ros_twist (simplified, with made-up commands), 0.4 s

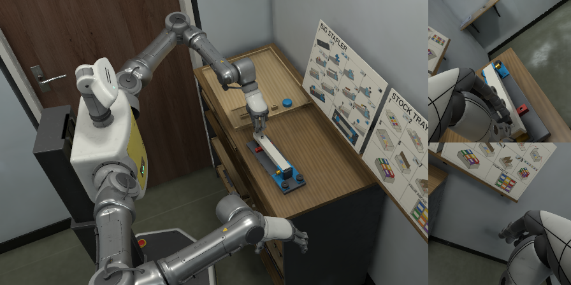R 532 -421 254, 0 0 -100, 100 -1 0, 104, tips 9 -10 133, 25 112 135, 7 113 135, -11 113 131. L 553 199 107, 0 -2 -100, -34 94 -2, 7, tips 17 -39 134, 25 -62 135, 7 -62 135, -11 -46 60. Base. Camera 442 -1109 1428, -3 69 -72, 99 -9 -13

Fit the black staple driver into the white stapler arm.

right_twist: {linear: {x: 0.000, y: 0.000, z: 0.000}, angular: {x: 0.00, y: 0.00, z: 0.00}}
right_gripper: {position: 0.104}
right_thumb: {thumb_x: 0.000, thumb_y: 0.000, thumb_z: 0.000}
right_index: {index_x: 0.000, index_y: 0.000, index_z: 0.000}
right_middle: {middle_x: 0.000, middle_y: 0.000, middle_z: 0.000}
right_ring: {ring_x: 0.000, ring_y: 0.000, ring_z: 0.000}
left_twist: {linear: {x: -0.002, y: 0.000, z: -0.018}, angular: {x: 0.00, y: 0.00, z: 0.00}}
left_gripper: {position: 0.000}
left_thumb: {thumb_x: 0.000, thumb_y: 0.000, thumb_z: 0.000}
left_index: {index_x: 0.000, index_y: 0.000, index_z: 0.000}
left_middle: {middle_x: 0.000, middle_y: 0.000, middle_z: 0.000}
left_ring: {ring_x: 0.000, ring_y: 0.000, ring_z: 0.000}
cmd_vel: {linear: {x: 0.000, y: 0.000}, angular: {z: 0.000}}
